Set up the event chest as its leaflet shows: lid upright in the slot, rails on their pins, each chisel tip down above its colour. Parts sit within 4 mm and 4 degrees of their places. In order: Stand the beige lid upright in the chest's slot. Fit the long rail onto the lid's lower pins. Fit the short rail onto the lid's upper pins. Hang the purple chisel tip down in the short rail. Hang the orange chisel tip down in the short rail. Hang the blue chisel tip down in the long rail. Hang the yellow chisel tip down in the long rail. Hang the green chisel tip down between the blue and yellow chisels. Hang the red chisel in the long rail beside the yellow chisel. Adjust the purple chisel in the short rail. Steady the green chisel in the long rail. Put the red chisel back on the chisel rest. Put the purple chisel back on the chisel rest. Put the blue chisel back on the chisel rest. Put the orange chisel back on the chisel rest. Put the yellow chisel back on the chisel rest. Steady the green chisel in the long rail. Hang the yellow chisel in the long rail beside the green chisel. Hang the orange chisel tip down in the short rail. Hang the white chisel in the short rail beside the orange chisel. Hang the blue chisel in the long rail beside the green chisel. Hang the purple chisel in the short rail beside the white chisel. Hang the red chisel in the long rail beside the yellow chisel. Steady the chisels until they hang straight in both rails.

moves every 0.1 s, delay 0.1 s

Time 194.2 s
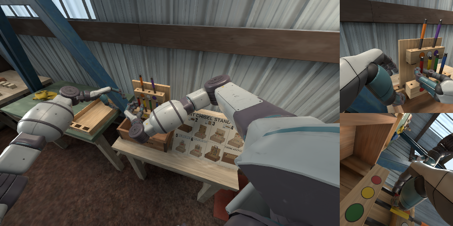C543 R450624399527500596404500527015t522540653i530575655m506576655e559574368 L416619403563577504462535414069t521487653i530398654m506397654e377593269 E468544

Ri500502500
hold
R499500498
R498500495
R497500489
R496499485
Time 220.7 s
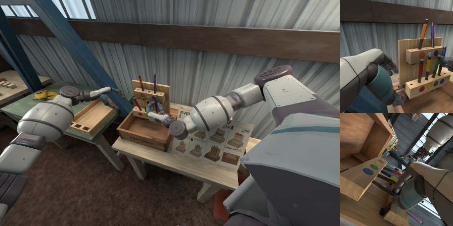C543 R480616390493498600400502493008t522544653i529571654m506572654e608559356 L416619403563577504462535414069t521487653i530398654m506397654e377593269 E468544

R500512500
R500509500
Rt499506498
hold
hold
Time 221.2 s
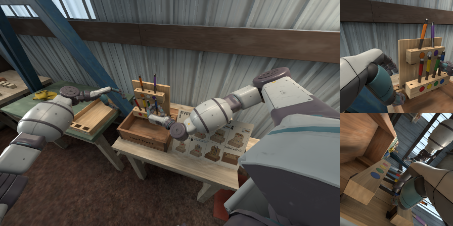C543 R480621391492499600400503492008t522544653i530572655m506572655e607561356 L416619403563577504462535414069t521487653i530398654m506397654e377593269 E468544

hold
hold
hold
hold
hold
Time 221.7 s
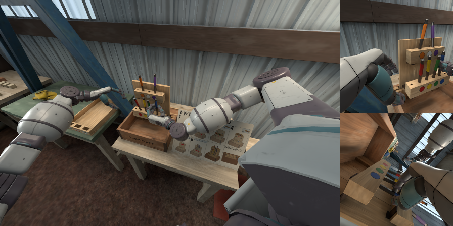C543 R480621391492499600400503492008t522543653i530572655m506572654e607561356 L416619403563577504462535414069t521487653i530398654m506397654e377593269 E468544

hold
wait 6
R501502500499500502500
R501504500498500503500t500505499i500496499e498500501
R501505500499500503500t500502500i500499500m500499500
R501503500499500502500t500499500i500501500m500501500
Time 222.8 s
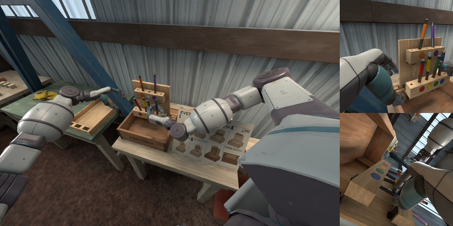C543 R481622391493501600400500493008t522543653i530572655m506572654e607561356 L416619403563577504462535414069t521487653i530398654m506397654e377593269 E468544

hold
Ri500501500m500501500
Rt500499500i500501500m500502500
R500500499t500497500i500503500m500503500
R500500497t500496500i500503500m500503500
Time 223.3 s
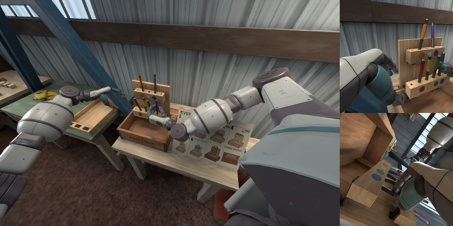C543 R481623390493501600400499493012t522542653i530573655m506574655e607561356 L416619403563577504462535414069t521487653i530398654m506397654e377593269 E468544

R500500495i500504500m500503500
R501500490501501500500t500499500
R501500484
R498501479502504499500
R494502480504506498500i500499499
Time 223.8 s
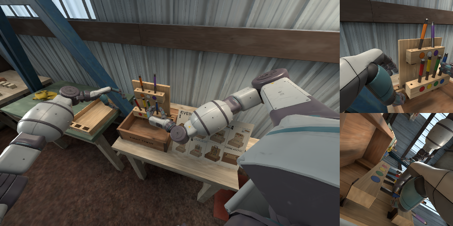C543 R481623386493501600400499493019t522538653i530578655m506578655e607563356 L416619403563577504462535414069t521487653i530398654m506397654e377593269 E468544

R485504485505509498500e460519515
R478505492506512497500e449522517
R472505500506512497500e445522516
R472505505504510497500e451518512
R478504507502507497500
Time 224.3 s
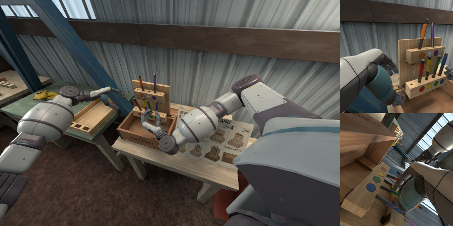C543 R474624381509492599400503509019t522538653i530577654m506578655e588572362 L416619403563577504462535414069t521487653i530398654m506397654e377593269 E468544

R485502506501504498500
R493500504
hold
R500500500
hold
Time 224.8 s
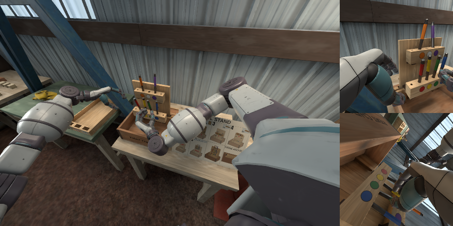C543 R468625383515490598401506516019t522538653i530577654m506578655e577575365 L416619403563577504462535414069t521487653i530398654m506397654e377593269 E468544

hold
hold
R501500503501501500500
R501500506501501499500
R501500510502501499500
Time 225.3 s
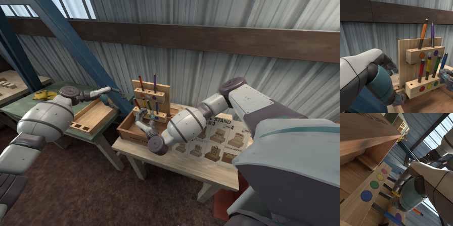C543 R468625384516489598402506516019t522538653i530577654m506578655e577575365 L416619403563577504462535414069t521487653i530398654m506397654e377593269 E468544

R502499513502501498500
R502499514
R502498513
R501498511
R501499508e502494501
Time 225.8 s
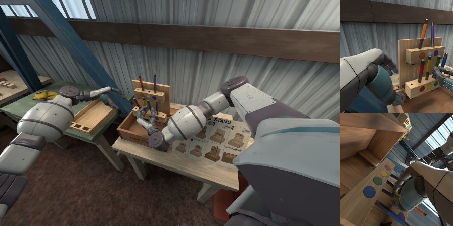C543 R469624390517487598402508518019t522538653i530577654m506578655e579574365 L416619403563577504462535414069t521487653i530398654m506397654e377593269 E468544

R500500504
R500500501
hold
hold
R500499500t500501500m500498500
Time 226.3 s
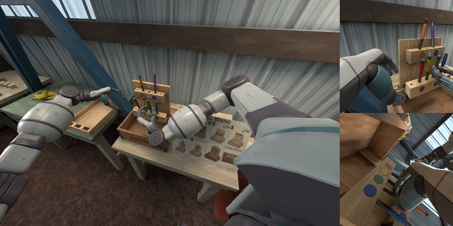C543 R469624392516487598402508517019t522538653i530577654m506578655e579573365 L416619403563577504462535414069t521487653i530398654m506397654e377593269 E468544

R500498499t500504500i500497500m500495500
R500492499t500504500m500495500
R500486499t500504500i500496500m500495499
R500479500498499502500t500504500i500496500m500494499
R501475501496498504500t499499500i500496500m500499500e513484500
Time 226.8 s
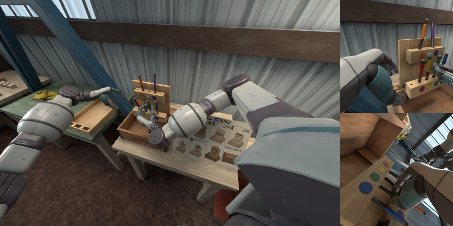C543 R469621391516487598402508517010t522542653i530573654m506572654e580571365 L416619403563577504462535414069t521487653i530398654m506397654e377593269 E468544

R503478503495498505500i500496500m500501500
R504486503495498504500t500504499i500500499m500499500
R503495502496499502500t501510498i500498499m500497499
Rt501513496i500496498m500496498
Rt500511497i500494498
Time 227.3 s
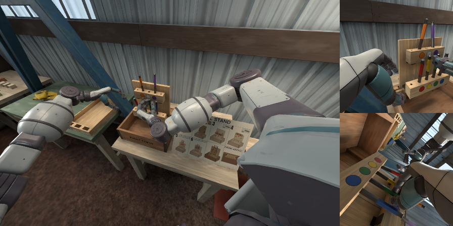C543 R470613392514496599401503514008t522543653i530572654m506571655e586566364 L416619403563577504462535414069t521487653i530398654m506397654e377593269 E468544

Rm500496498
hold
hold
hold
hold
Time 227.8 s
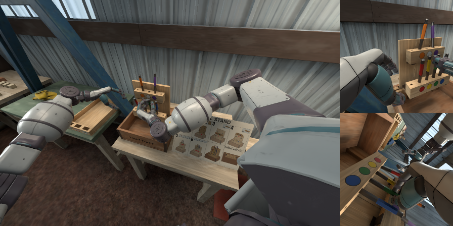C543 R470613392514496599401503514007t522544653i530572654m506571654e587566364 L416619403563577504462535414069t521487653i530398654m506397654e377593269 E468544

hold
hold
hold
hold
hold
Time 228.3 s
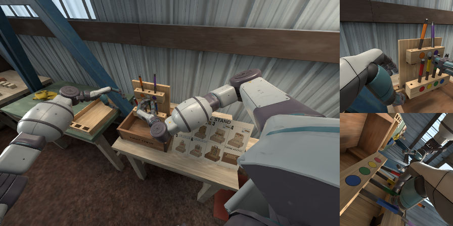C543 R470613392514496599401503514007t522544653i530572654m506571654e587566364 L416619403563577504462535414069t521487653i530398654m506397654e377593269 E468544

hold
hold
hold
hold
hold
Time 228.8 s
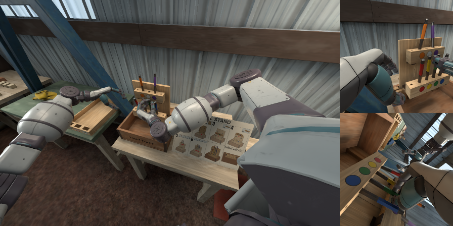C543 R470613392514496599401503514007t522544653i530572654m506571654e587566364 L416619403563577504462535414069t521487653i530398654m506397654e377593269 E468544

hold
hold
hold
hold
hold
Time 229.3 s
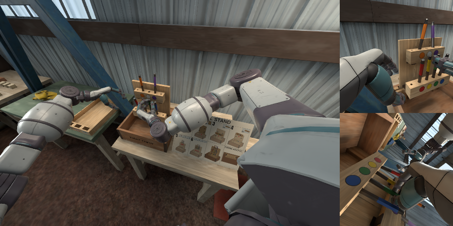C543 R470613392514496599401503514007t522544653i530572654m506571654e587566364 L416619403563577504462535414069t521487653i530398654m506397654e377593269 E468544

hold
hold
hold
hold
hold
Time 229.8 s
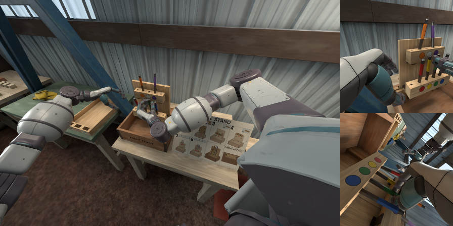C543 R470613392514496599401503514007t522544653i530572654m506571654e587566364 L416619403563577504462535414069t521487653i530398654m506397654e377593269 E468544

hold
hold
hold
hold
hold
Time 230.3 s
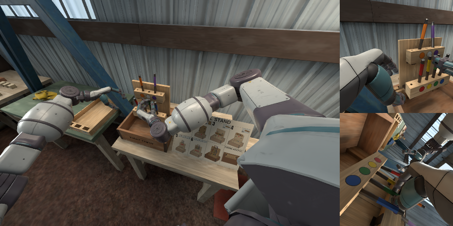C543 R470613392514496599401503514007t522544653i530572654m506571654e587566364 L416619403563577504462535414069t521487653i530398654m506397654e377593269 E468544

hold
hold
hold
hold
hold
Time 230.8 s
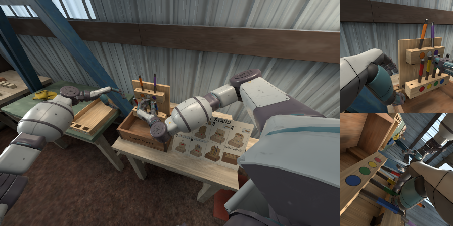C543 R470613392514496599401503514007t522544653i530572654m506571654e587566364 L416619403563577504462535414069t521487653i530398654m506397654e377593269 E468544

hold
hold
hold
hold
hold
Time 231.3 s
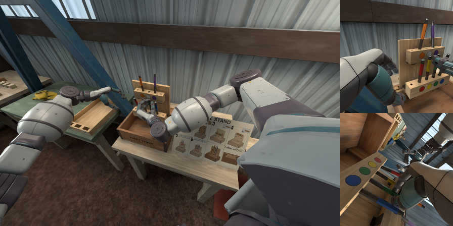C543 R470613392514496599401503514007t522544653i530572654m506571654e587566364 L416619403563577504462535414069t521487653i530398654m506397654e377593269 E468544

hold
hold
R500497501499499500500
R500496502498499500500t501508498
R501495504497500500500t500507498
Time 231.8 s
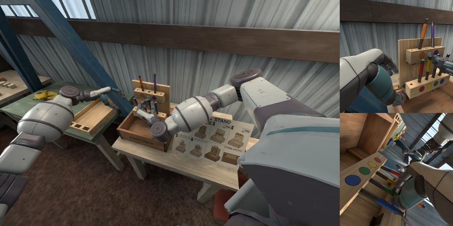C543 R470613393513496599401503513007t522544653i530572654m506571654e587565364 L416619403563577504462535414069t521487653i530398654m506397654e377593269 E468544

R501497504496500500500i499495499
hold
Rt500507498
Ri500496498
hold
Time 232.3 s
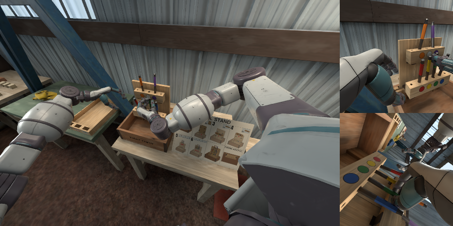C543 R470612394513501599401503513008t522543653i529572655m506571654e589563364 L416619403563577504462535414069t521487653i530398654m506397654e377593269 E468544

hold
Ri500496499
Rm500497499
hold
hold
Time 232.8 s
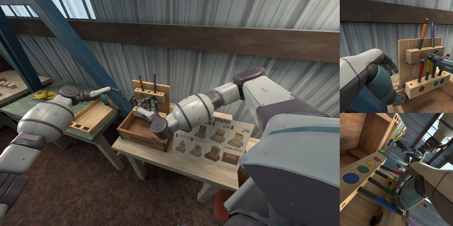C543 R470612394513500599401503513008t522543653i529572654m505571654e589563364 L416619403563577504462535414069t521487653i530398654m506397654e377593269 E468544

hold
hold
hold
hold
hold
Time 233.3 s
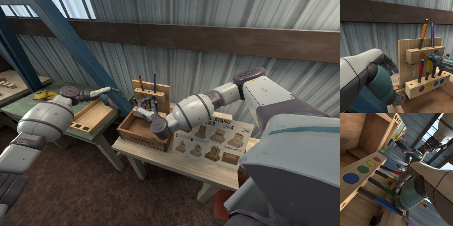C543 R470612394513500599401503513008t522543653i529572654m505571654e589564364 L416619403563577504462535414069t521487653i530398654m506397654e377593269 E468544

hold
hold
R500501499500498500500
R500503498501497499500
R501504499
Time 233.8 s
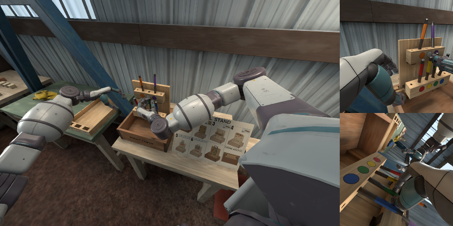C543 R470612393512500599401503512008t522543653i529572654m505571654e589563364 L416619403563577504462535414069t521487653i530398654m506397654e377593269 E468544

R501504500
R500502500500499500500
Rt500505499i500497499m501498499
R500500500t500502500i500499500m500499500
Rt500499500i500501500m500501500
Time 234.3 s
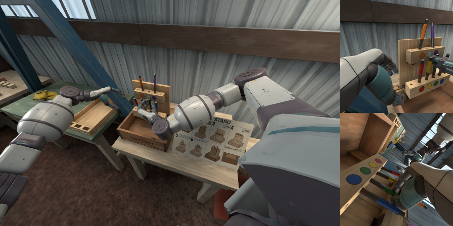C543 R470614393510499600401504510008t522543653i529572654m506571654e590564363 L416619403563577504462535414069t521487653i530398654m506397654e377593269 E468544

hold
Ri500501500m500501500
Rt500499500i500501500m500501500
Rt500497500i500503500m500503500
Rt500496500i500504500m500504500
